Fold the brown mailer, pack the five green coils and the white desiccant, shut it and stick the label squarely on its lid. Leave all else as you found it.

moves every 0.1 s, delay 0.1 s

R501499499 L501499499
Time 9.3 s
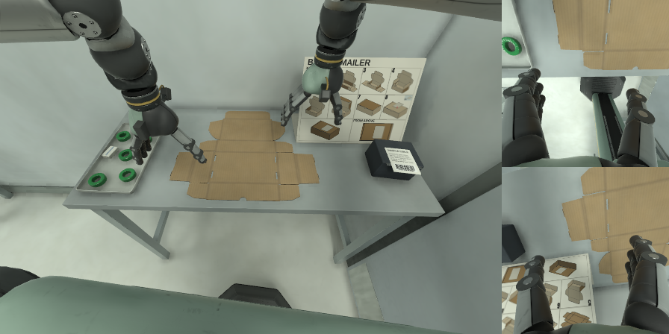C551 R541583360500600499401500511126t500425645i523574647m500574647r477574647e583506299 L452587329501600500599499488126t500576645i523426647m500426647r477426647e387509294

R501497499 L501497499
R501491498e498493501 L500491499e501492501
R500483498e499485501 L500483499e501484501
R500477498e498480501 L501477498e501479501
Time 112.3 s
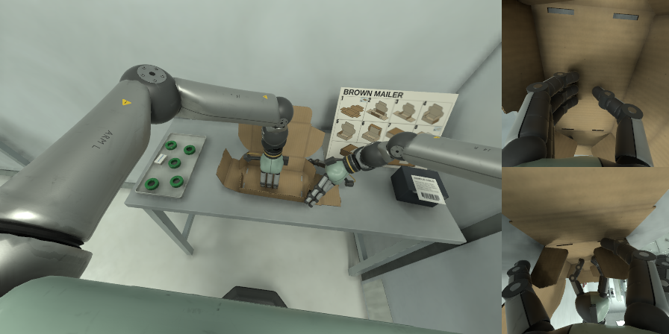C551 R550645351430571508485496401126t500407634i523531646m500604628r477603629e628557282 L519649355503600499519500598020t500520645i523483647m500482647r477482646e455546329

R494501503
R494502502e496497504
R494502501r500498501e497498504
R495502501 Li500484505
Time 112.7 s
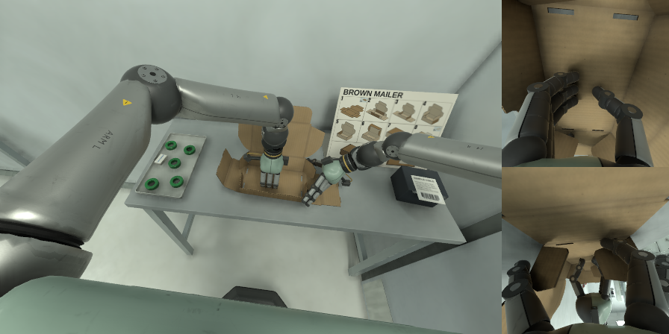C551 R548645352429571507485496401126t500407634i523531647m500604628r477604628e627556284 L519649355503600499519500598020t500520645i523483647m500482647r477482646e456546329

R496504501t500501500i500500499r500496502
R497505501t500507504r500496504 Lt500504502
Rt500511507r500496504 Lm500497501
Rt500515509i500500499r500494505 Lt500504501
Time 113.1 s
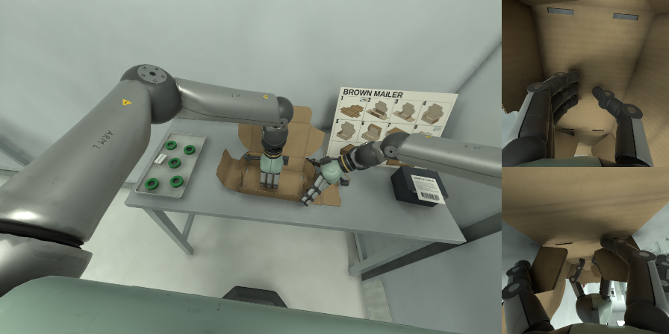C551 R547646352429570507485495401126t500409635i523532646m500604628r477604627e626556285 L519649355503600499519500598020t500520645i523482647m500482647r477482646e455546329

R498504500501500499500t500515509i500499500r500494506 Li500484505
Li500484505m500498501
hold
Li500483505
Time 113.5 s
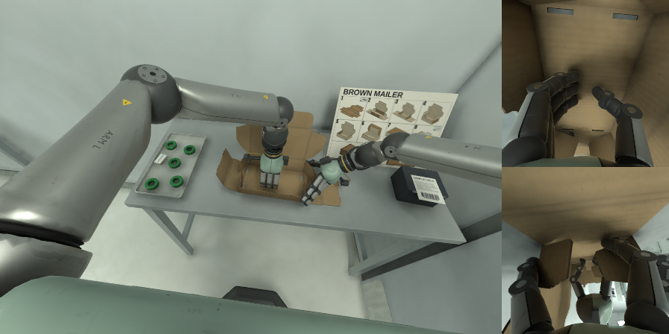C551 R547645352429570508485496401126t500419642i523532646m500604628r477605627e626556284 L519649355503600499519500598020t500520645i523482647m500481647r477482646e456546329

Rt500487491r500499501
Rt500483488i500498501r500501498 Li500483504
Rt500502499i500497501m500493506r500496503
Rt500516507i500498502m500485512r500492507
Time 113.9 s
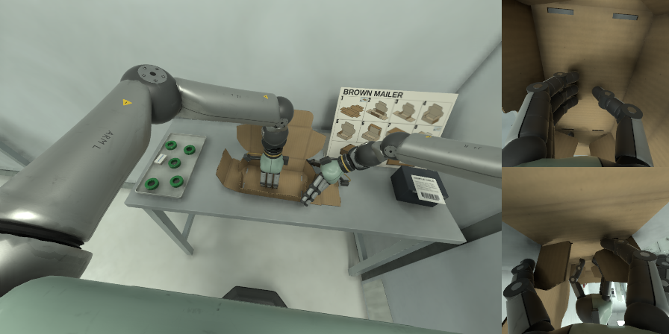C551 R547646352430571507485495401126t500409635i523531646m500603629r477606626e626556285 L519649355503600499519500598020t500519645i523482646m500481647r477482646e456546329

Rt500523511m500484512r500493507 Lm500499501
Rt500531511i500498502m500483511
Rt500530509i500499501m500483510
Rt500529508i500499499m500483510 Li500483505
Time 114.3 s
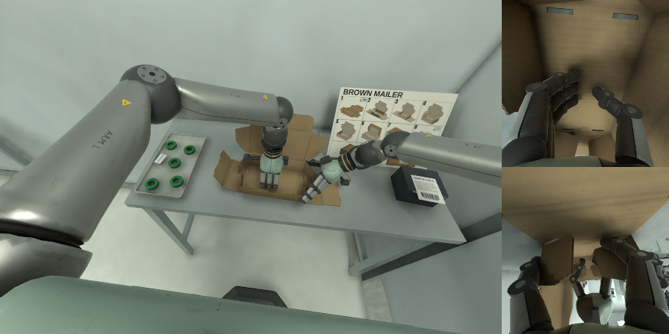C551 R547645353429571507485495401126t500430645i523531648m500591637r477602630e626556285 L519649355503600499519500598021t500519645i523482646m500481647r477482646e455546329

Rt500528506i500500497m500482509
Ri500504497m500482509 Lm500500501
hold
hold
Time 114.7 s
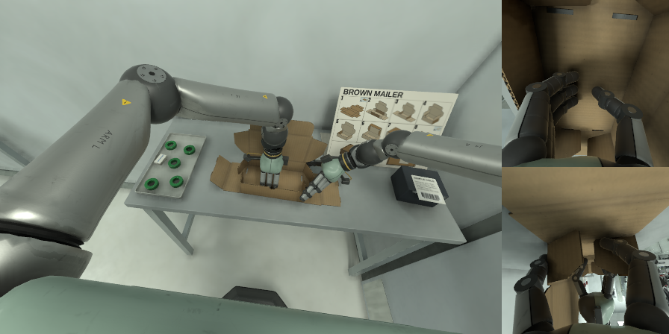C551 R548645353430571509484497401126t500435647i523532646m500588640r477600632e626556284 L519649355503600499519500598021t500519645i523482646m500481647r477482646e455546329

R495507496t500495497i500499501 L499514498
R496507497t500490495 L499513498m500501500
R496506498t500484492 L499511498
R498504501t500485493i500497501m500487506r500497502 L499510498
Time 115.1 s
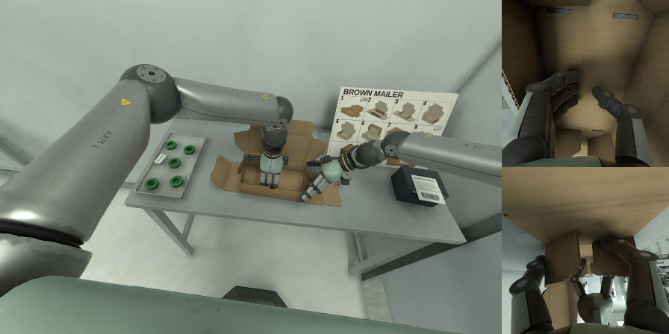C551 R547645352430571507486495401126t500426643i523531646m500585641r477599632e626556285 L519649355503600499519500598020t500519645i523482646m500481647r477482646e455546329

Rt500490496i500498502r500496504
R498504503t500501501m499489505
hold
Rt500522508i500501500 Lm500501500
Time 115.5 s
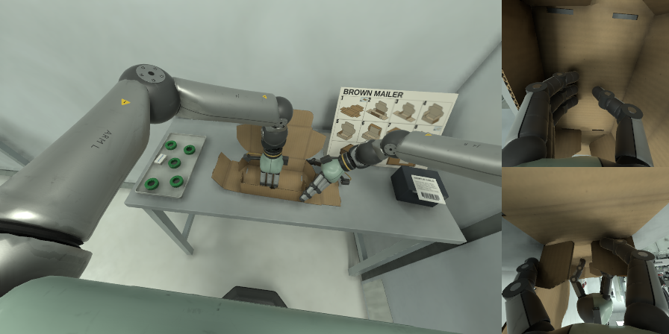C551 R547645353430571506486495401126t500419640i523531647m500584642r477596635e626556285 L519649355503600499519500598021t500520645i523482646m500481647r477482646e455546329

Rt500534508i500501499 Lt500504501
R498505502t500537506i500501499r500497502 Lm500502500
R498505501501501500500t500537503i500500499m500487506
Rt500534500i500497499m501485507
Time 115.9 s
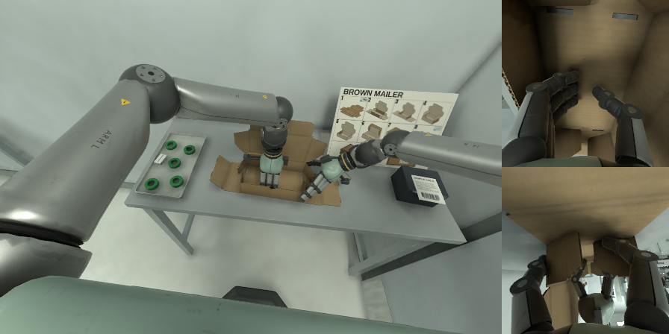C551 R548645353430571508485496401126t500436646i523535646m500588639r477598633e626556285 L519649355503600499519500598020t500520645i523482646m500482647r477482646e455546329

Rt500532500i500492500m501483508
Rt500527501i500488501m502482509r499494505
hold
hold
Rt500495499i500492500 Lt500503501
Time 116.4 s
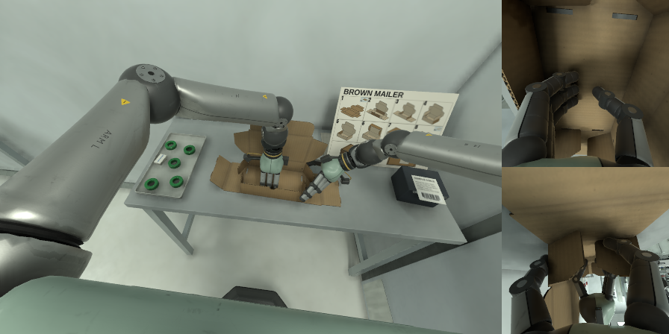C551 R548645353430571508485496401126t500437645i523535647m500589639r477599632e626556285 L519649355503600499519500598019t500520645i523482646m500483647r477482646e455546328

Rt500492498i500489499 Li500483506m500500501
Rt500492498i500487498
Rt500495499i500488498m499486506 Lm500499500
Rt500500501m499488506r501496503 L499510498i500483505
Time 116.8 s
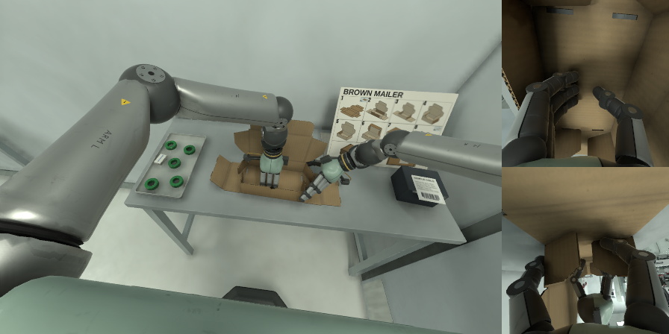C551 R547645352430571507486495401126t500428643i523529646m500584642r477596635e626556285 L519649355503600499519500598020t500521645i523482647m500483647r477482646e455546329

Rt500506503i500495500m498489505r502496503 Lt500501500
hold
Lt500501500
R498504502t500512501i500512501 L499507498t500499500
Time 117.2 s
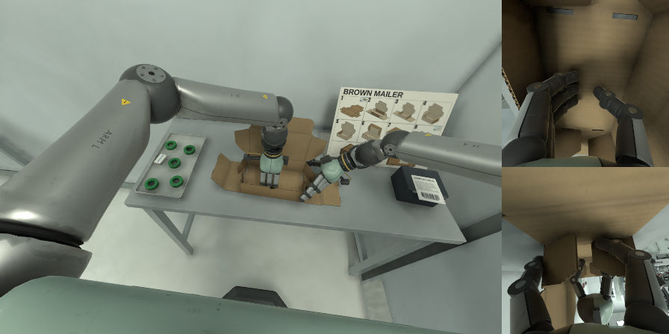C551 R547645352430571507486495401126t500428644i523524646m500585641r477596635e626556285 L519649355503600499519500598022t500522645i523482647m500482647r477482646e455546329

Rt500515501i500516501 L499504498500499498500
Rt500517501i500518502 L500500498
Rt500516501i500518501 L500497497500499498500t500499500i500483504
Rt500513502m501485507r499493505 L498492496501499498500t500499500
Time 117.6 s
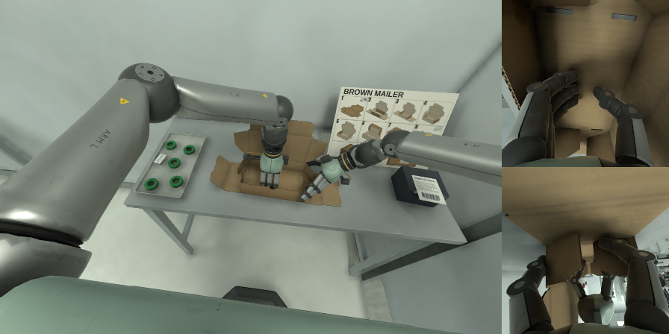C551 R547645352430571507486495401126t500435644i523530645m500588640r477599632e626556284 L519648354504600499518500598021t500521645i523477650m500482647r477482646e454545328

Rt500510504m501484508r499492506 L497486496i500492501
L496481497502499498500i500508497
L495479497503500499500i500514496
Rt500501500i500490501 L490476498503501498500i500514496e485482499
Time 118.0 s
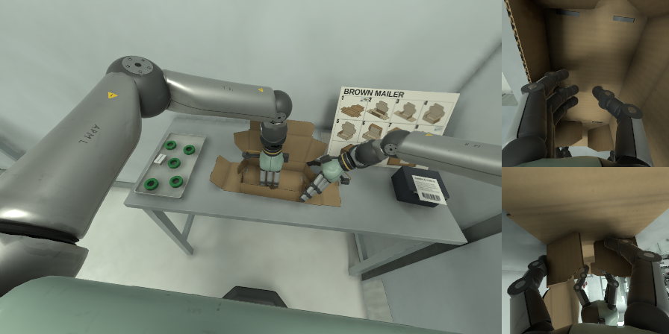C551 R547645352430571508485496401126t500434645i523540646m500587640r477598633e626556284 L518641353506600502517497599020t500520645i523470650m500482647r477482646e449541328

Rt500500499i500487500 L483474499503502498500
L473476501503504497500
Rt500504500i500490500m500489505r501496502 L466480504502505497500i500502499
Rt500509502i500494501m499491504r501497502 L459489508501506498500
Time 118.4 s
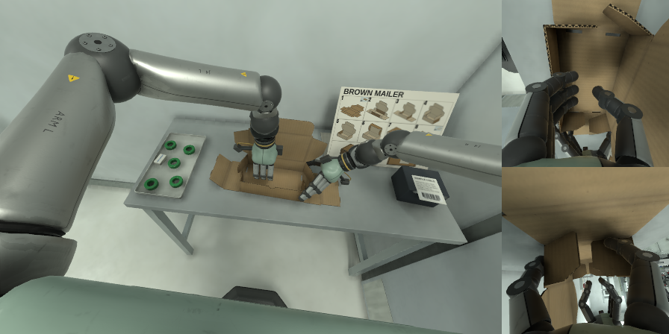C551 R547645352430571507485495401126t500429643i523534647m500583642r477594636e626556284 L507630354510599507522491597020t500520645i523481647m500482647r477482646e434533327

Rt500514504i500498501m499492504r501498501 L454497510501507499500
L451500512501508500500
L455501511500507500500
L472501506500504500500
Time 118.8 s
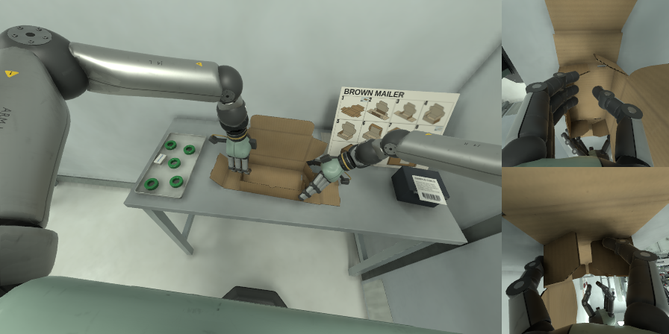C551 R547645353430571507485495401126t500431644i523535647m500584642r477594636e626556284 L490629358512599507532489594020t500520645i523482646m500482647r477482646e417532323

Rt500507502m500490505r500497502
Rt500510502r500496503
Rt500512503m500489505r500495503 L500499500
Rt500514503 L499500501500502500500
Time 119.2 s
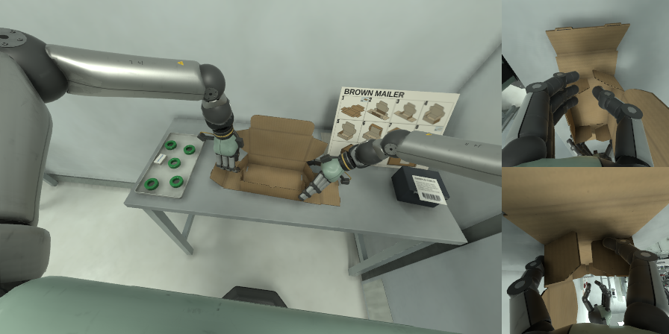C551 R547645353430571507485495401126t500430644i523535647m500584642r477593636e626556284 L485629359512599507534489594020t500520645i523482646m500482647r477482646e415532322

Rt500517504r500495503 L497503504502510499500e498498499
Rt500519505 L496506507504518498500
L495506508505522497500
L495507509505523497500
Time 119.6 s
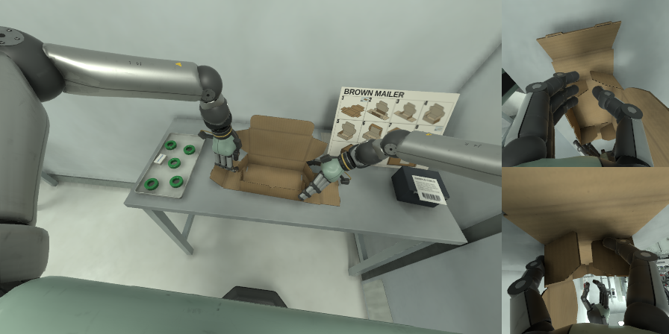C551 R547645353430571508485495401126t500431645i523536647m500584642r477592636e626556284 L485631362515599508550485585020t500520645i523482646m500482647r477482646e413532322

L495507509505523497500
L495507509505522497500
L496511507504518497500
L497516505503514498500
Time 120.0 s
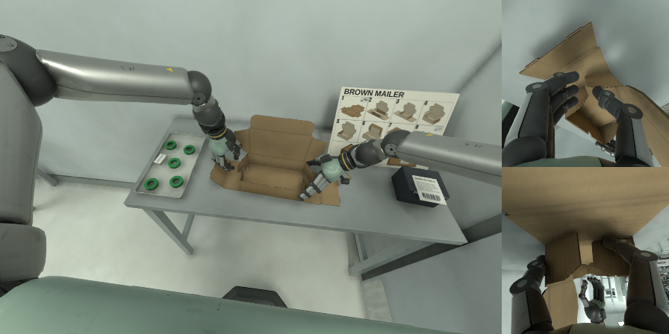C551 R547645353430571508484496401126t500432645i523536647m500585642r477593636e626556283 L483634366522597509575477562020t500520645i523482646m500482647r477482646e409534321

L499517502502507499500
L500516499
L503511498500500500500
L506505498
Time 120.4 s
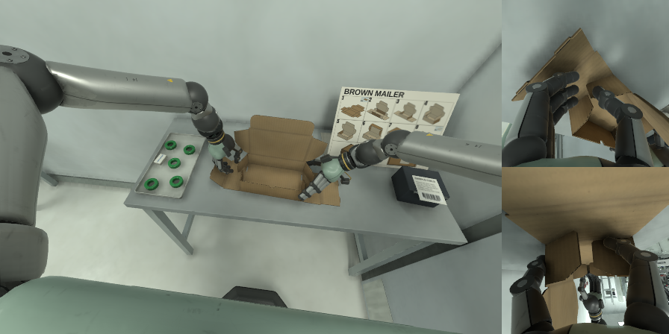C551 R547645353430571508484496401126t500432645i523536647m500585642r477593636e626556283 L483641367525596509580475554020t500520645i523482646m500482647r477482646e410538322

L506501498
L505500498
L506500497t500501500
L506500497
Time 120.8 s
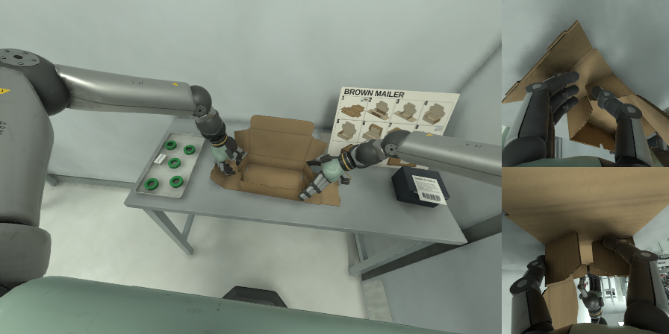C551 R548645353430571508484496401126t500432645i523536647m500585642r477593636e627556283 L485642367525597509580475555018t500518645i523482646m500482647r477482646e412538322

L506500497
L506500497t500504501
hold
Lt500505501
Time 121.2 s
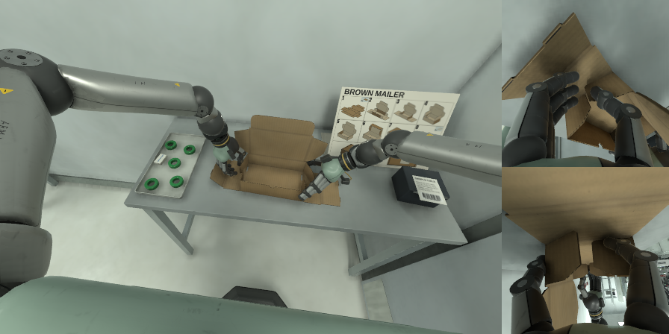C551 R548645353430571508484496401126t500432645i523536647m500585642r477593636e627556283 L486642366525596509580474555017t500517644i523482646m500482647r477482646e412539323

Lt500506501
hold
L503499498500501500500t500506502
Lt500506502
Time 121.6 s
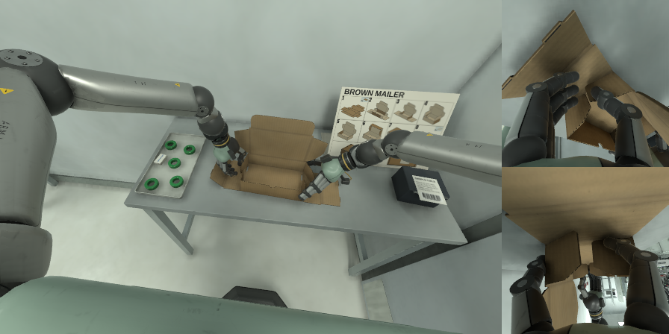C551 R548645353430571508484496401126t500432645i523536647m500585642r477593636e627556283 L487642366525596509580474555018t500518644i523482646m500482647r477482646e412539323

Lt500506502
hold
Rt500497500i500499500m500500501r500500501
Rt500498502i500499500m500500501r500500501 Lt500505501
